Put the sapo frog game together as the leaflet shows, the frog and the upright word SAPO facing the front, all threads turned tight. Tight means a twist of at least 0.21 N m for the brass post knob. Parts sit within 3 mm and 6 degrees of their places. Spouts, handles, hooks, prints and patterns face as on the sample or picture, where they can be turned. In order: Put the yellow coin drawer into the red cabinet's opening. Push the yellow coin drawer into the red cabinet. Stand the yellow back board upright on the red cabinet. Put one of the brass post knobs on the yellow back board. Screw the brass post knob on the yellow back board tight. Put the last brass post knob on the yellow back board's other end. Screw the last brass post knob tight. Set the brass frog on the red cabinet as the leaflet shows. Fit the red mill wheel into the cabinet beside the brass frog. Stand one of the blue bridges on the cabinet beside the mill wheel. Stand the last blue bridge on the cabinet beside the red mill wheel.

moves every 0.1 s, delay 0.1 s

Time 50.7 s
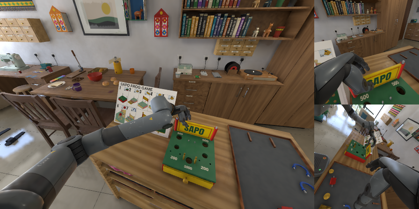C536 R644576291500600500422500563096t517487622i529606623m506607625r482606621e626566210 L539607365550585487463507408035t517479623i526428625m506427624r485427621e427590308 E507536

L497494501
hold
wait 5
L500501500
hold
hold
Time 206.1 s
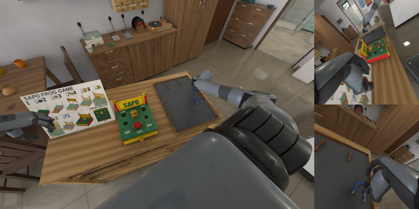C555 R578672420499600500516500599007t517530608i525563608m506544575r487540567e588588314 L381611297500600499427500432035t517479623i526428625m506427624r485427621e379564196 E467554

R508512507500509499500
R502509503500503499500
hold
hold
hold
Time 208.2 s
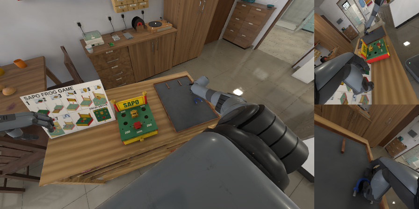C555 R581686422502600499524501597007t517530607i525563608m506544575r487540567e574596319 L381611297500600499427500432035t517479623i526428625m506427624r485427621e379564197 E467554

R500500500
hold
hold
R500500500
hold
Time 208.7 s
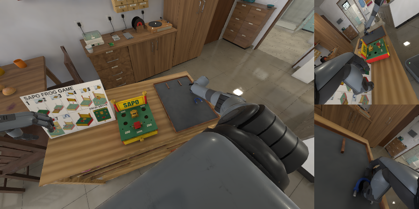C555 R581686422502600499524501597007t517530607i525563608m506544575r487540567e574596319 L381611297500600499427500432035t517479623i526428625m506427624r485427621e379564196 E467554

hold
Rt500504500i500497500
Rt500506500i500496500
Rt500505500i500496500
Ri500496500
Rt500502500i500496500
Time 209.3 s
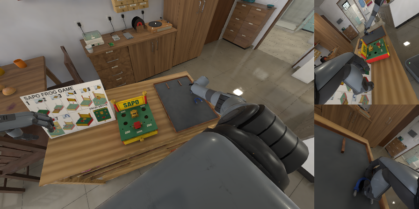C555 R581686422502600499524501597000t518535607i525559609m506544575r487540567e574596319 L381611297500600499427500432035t517479623i526428625m506427624r485427621e379564197 E467554

Ri500495500
Rt500503500i500495500
Rt500501499i500499499
R501501500t501502498i500498498m500500498r500500498
R501502500t501504498i500496498m500500497r500500497
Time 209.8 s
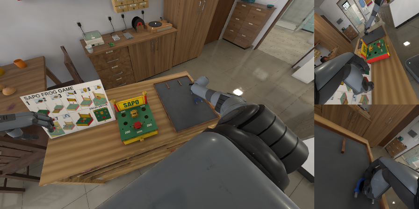C555 R581686422502600499524501597000t517536607i525555609m506544575r487540567e574596319 L381611297500600499427500432035t517479623i526428625m506427624r485427621e379564197 E467554

Rm500500497
Rm500500497r500501498
Rt501505498i500496498r500501498
R500502500t501506498i500495497m500500497r500501498
hold
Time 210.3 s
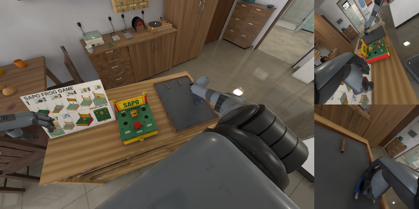C555 R581686422502600499524500597000t517537607i525554609m506544570r487541563e574596319 L381611297500600499427500432035t517479623i526428625m506427624r485427621e379564197 E467554

Rt501507498i499494497m500500498r500500498
hold
Rt502507497i500493496m500500498r500500498
hold
Rt502508496i499491495m500500498r500501498
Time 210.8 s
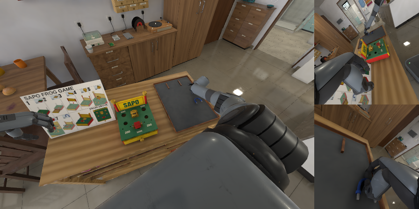C555 R581686422502600499524500597000t517538607i525554609m506544567r487541560e574596320 L381611297500600499427500432035t517479623i526428625m506427624r485427621e379564197 E467554

hold
Rt502509496i499490494m500501498r500501498
hold
Rt502507497i499492495
Rt502504498i500495497
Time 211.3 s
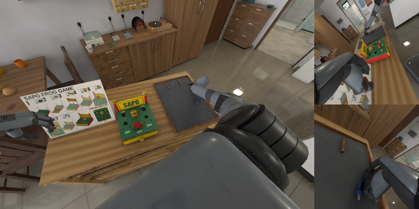C555 R581686422502600499524500597000t516538607i525554609m506545564r486543557e574596320 L381611297500600499427500432035t517479623i526428625m506427624r485427621e379564197 E467554

Rt502502499i500497498m500499502r500499502
Rm500499504r500499503
hold
R500500499
R500497499t502505499i500495498r500500501
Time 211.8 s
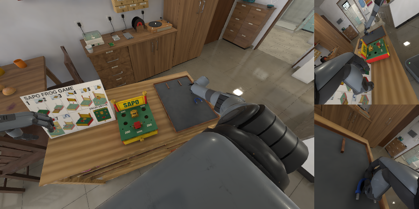C555 R581686422502600499524500597000t517537607i525554609m506544568r487542560e574596320 L381611297500600499427500432035t517479623i526428625m506427624r485427621e379564197 E467554

R500492500
R499486499t502506498i500494496m500500499
R494480496499500498500t501507497i499493495r500500499
R487475491499499495500
R477471483499498491500t502508497i499491495m500500499r500500498
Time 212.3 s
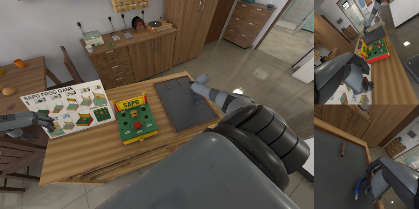C555 R579679421504600498524501597000t517538607i525554609m506544567r487542560e580593317 L381611297500600499427500432035t517479623i526428625m506427624r485427621e379564196 E467554

R468470476499498487500
R461470470501497484500t502509496i499490494m500500498
R456471466503496483500e512494492
R455472464506496484500t503510495i499489493m500501498r500501498e507497494
R454472464509495486500e504501494
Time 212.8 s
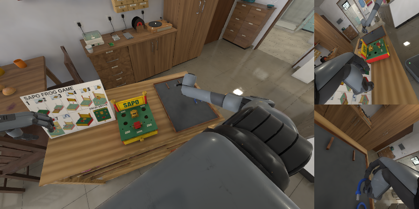C555 R561662406531595503517491598000t516538607i525554609m506544565r487542559e591589310 L381611297500600499427500432035t517479623i526428625m506427624r485427621e379564197 E467554

R455472463512494488500e502504494
R456474463514493490500e500506494
R456476462517491493500e499508493
R455479461519490496500e498510492
R454485460520489500500e496513492
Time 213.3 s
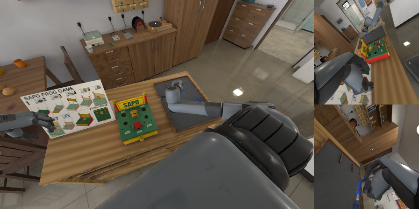C555 R537646387545583534500462592000t516538607i525554610m506545564r486543557e592591306 L381611297500600499427500432035t517479623i526428625m506427624r485427621e379564197 E467554

R454491459521487503500e494515491
R454497458522486507500e492517490
R454501458522485510500e489517491
R454504458523483513500e487517492
R454505459522482517500e484517494
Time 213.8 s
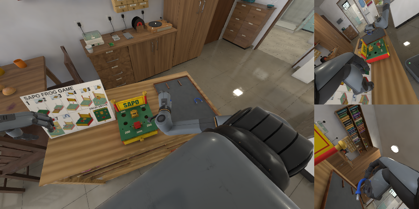C555 R508641363518560578487423563000t516538607i525554610m506545564r486543557e587601300 L381611297500600499427500432035t517479623i526428625m506427624r485427621e379564197 E467554

R455505461520481519500e481517497
R458506464519481520500e477518499
R464510469516483519500e475517499
R471513476513486516500t504511495i499489492m500500499
R480516484508490511500
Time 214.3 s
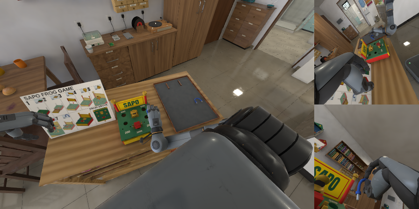C555 R487643347477532592502406533000t516538607i525554610m506545564r486543557e578609299 L381611297500600499427500432035t517479623i526428625m506427624r485427621e379564197 E467554

R488517491504494506500
R495513496502497502500
R499508499
R500505500
R500502500499500500500
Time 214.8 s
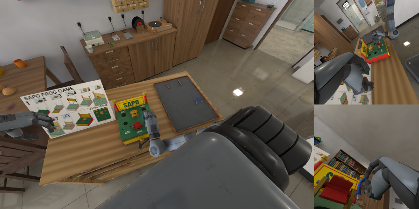C555 R482649343468523592507404527000t516538607i525554610m506545564r486543557e570614298 L381611297500600499427500432035t517479623i526428625m506427624r485427621e379564197 E467554

hold
hold
hold
R501501500499500501500
R502503500499500503500
R502505500499499505500
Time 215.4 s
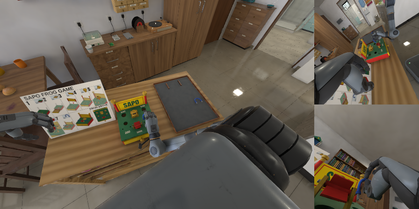C555 R482650343467524591509405529000t516538607i525554610m506545564r486543557e570614298 L381611297500600499427500432035t517479623i526428625m506427624r485427621e379564197 E467554

R501505499498499505500
R501505499498500505500
R501505500498500505500
R501505500498499505500
R502505500498499504500
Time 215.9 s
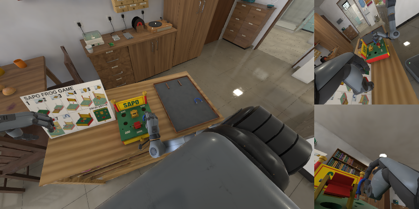C555 R483653343463524590518407532000t516538607i525554610m506545564r486543557e568615296 L381611297500600499427500432035t517479623i526428625m506427624r485427621e379564197 E467554

R501504499499500503500
R500503499499500503500
R500503499
R501504499
R501503499
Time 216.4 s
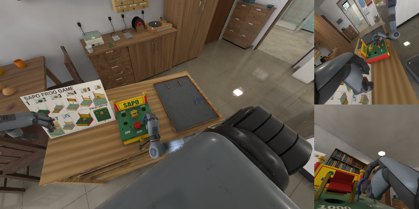C555 R483655342462524589522408534000t516538607i525554610m506545564r486543557e567616295 L381611297500600499427500432035t517479623i526428625m506427624r485427621e379564197 E467554

R501503499
R501502498499500499500
R501502497498500499500t504510496i499488491
R502502496498500499500
R502501496498500499500
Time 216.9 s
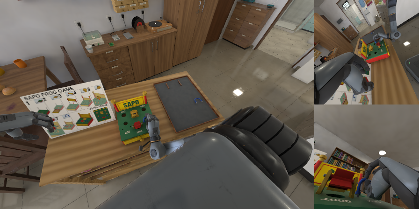C555 R484657341462526589521409535000t516538608i525554610m506545564r486543557e568616294 L381611297500600499427500432035t517479623i526428625m506427624r485427621e379564197 E467554

R499499501499500500500
R499499503
hold
hold
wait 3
R500500499499500500500
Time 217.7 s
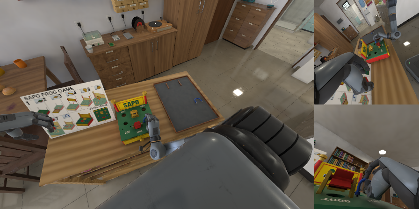C555 R484657341462527589521409536000t516538608i524553609m506545564r486543557e568616294 L381611297500600499427500432035t517479623i526428625m506427624r485427621e379564197 E467554

R501500498
R501501497
R501502496
R501502496
R501501497t505508496i499490492
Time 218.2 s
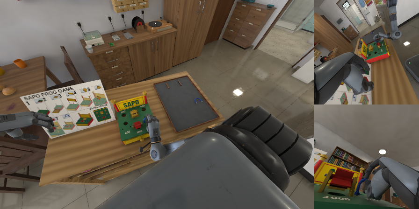C555 R484657340462527588521409537000t516538608i524553609m506545564r486543557e568616293 L381611297500600499427500432035t517479623i526428625m506427624r485427621e379564196 E467554

hold
R500500499
Rm500500501r500500501
hold
Rt502504498i499495496
Rt500500501i500499500m500500499r500500499
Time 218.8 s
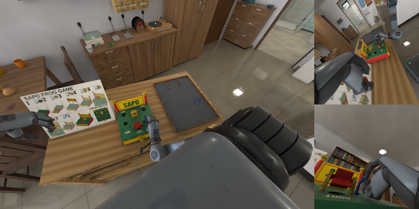C555 R484657339462527588521409537000t517538608i525554609m506545564r486543558e568616293 L381611297500600499427500432035t517479623i526428625m506427624r485427621e379564196 E467554

Rt500499500i500501500m500500499r500500499
Rt500498500i500502500
Rt500498499i500502499
Rt500497500i500503500
Rt501495500i501506500m500499504r500499504
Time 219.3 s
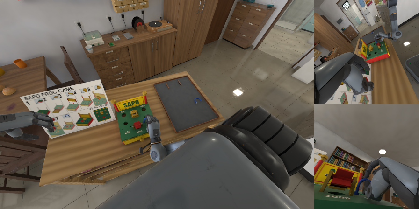C555 R484657339462527588521409537000t516535608i525556609m506545563r486543557e568616293 L381611297500600499427500432035t517479623i526428625m506427624r485427621e379564197 E467554

Rt501496500m500500506r500498506
Rm500500506r500498507
Rm500500506r500499505
Rm500499505r500500504
Rt500499500m500499504
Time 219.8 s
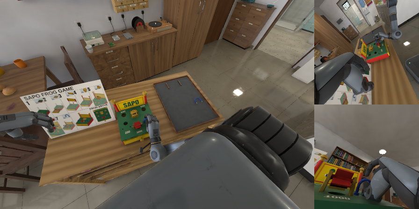C555 R484657339462528588521409537005t517531608i525562609m506544572r487540565e568616293 L381611297500600499427500432035t517479623i526428625m506427624r485427621e379564197 E467554

Rm500500502
hold
R501500498
R502499495
R504497492
R505494490
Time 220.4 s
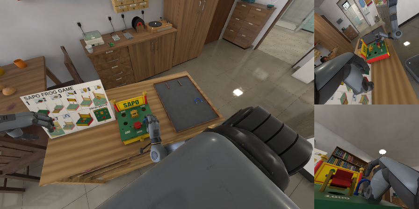C555 R485657338462528588521409537005t518531608i525562609m506544575r487540566e569616293 L381611297500600499427500432035t517479623i526428625m506427624r485427621e379564196 E467554

R505489489
R505483487
R505480488
R504480489501500500500
R504483492
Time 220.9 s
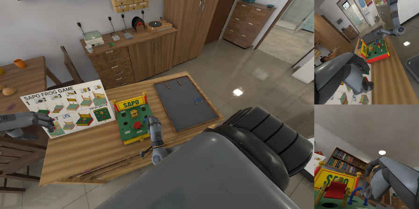C555 R487650332462528588521410537006t517531608i525562609m506544575r487540566e575614292 L381611297500600499427500432035t517479623i526428625m506427624r485427621e379564197 E467554

R502488495
R501493497
hold
hold
R500500500
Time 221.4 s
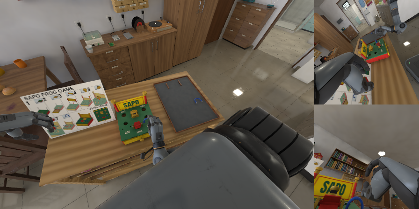C555 R489644329462527589521409536006t517531608i525562609m506544575r487541566e578612292 L381611297500600499427500432035t517479623i526428625m506427624r485427621e379564197 E467554

hold
B498500503
B493500514
B486500529
L500499496 B478499545
R500498496 B472499556
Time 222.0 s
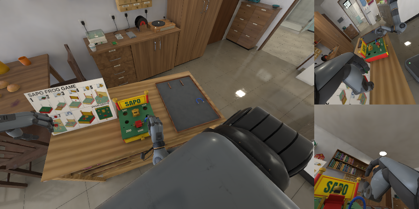C555 R489645329462527589521409537006t517531608i525562609m506544575r487541566e578612290 L381611297500600499427499432035t517479623i526428625m506427624r485427621e379564195 E467554

B468498564
B465498568
R501500500 L501499500 B465498570
B465498569
B467498566
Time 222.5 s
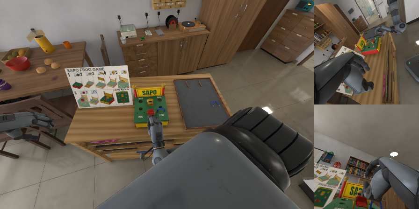C555 R488644329462527589521409536006t517531608i525562609m506544575r487541566e578612292 L381611297500600499427500432035t517479623i526428625m506427624r485427621e379564197 E467554

B471498557
B476499546
B482499533
L501501504 B489499520
R501502504 L501501505
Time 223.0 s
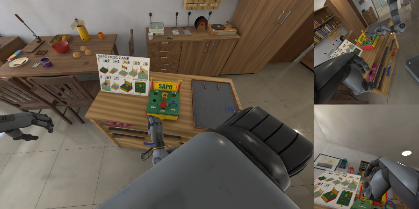C555 R488644330462527589521409536006t517531608i525562609m506544575r487541566e577612293 L381611297500600500427500432035t517479623i526428625m506427624r485427621e379564197 E467554

R501501503
R500501502
hold
hold
R504499499499503497500i500501500 B500500500
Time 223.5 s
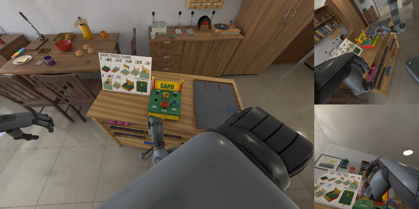C555 R489645329462527589521409537006t517531608i525562609m506544575r487540566e578612291 L381611297500600499427500432035t517479623i526428625m506427624r485427621e379564196 E467554

R509501502497506494500
R516502506494510489500
R522503508491515484500
R528503510488519480500
R532503511486521478500e510500477
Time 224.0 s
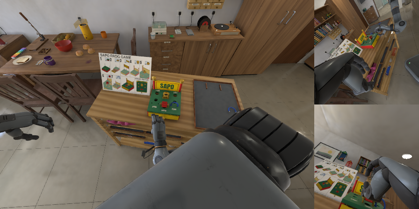C555 R496646331482540590512410542007t517530608i525563609m506544575r487541566e581611288 L381611297500600499427500432035t517479623i526428625m506427624r485427621e379564196 E467554

R535504512484522477500e509501475
R536505513481521478500e505502474
R538506516479520480500e503503475
R540506517478520482500e501502482
R542506517475519484500e499501489
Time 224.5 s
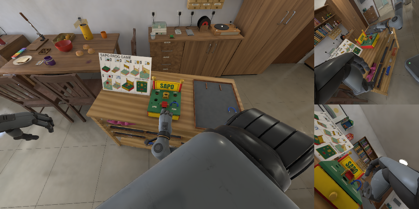C555 R517649338536564568499427569007t517530608i525563609m506544575r487541566e586611276 L381611297500600499427500432035t517479623i526428625m506427624r485427621e379564197 E467554

R545507519473518486500e496503486
R548508520472516490500e497503488
R552508521470515493500e500501498
R554508521469514498500e503498505
R558508522470512502500e506495507
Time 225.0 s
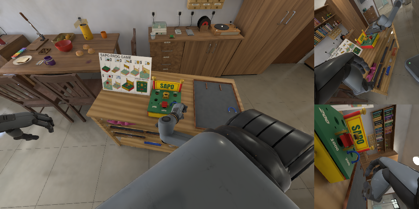C555 R548655348567574507516477596007t517530608i525563609m506544575r487540566e586612271 L381611297500600499427500432035t517479623i526428625m506427624r485427621e379564197 E467554

R559509522473509507500e509492507
R560509522476507511500e511491507
R560508521480505515500e513489505
R561508520485503518500
R561509519491500520500
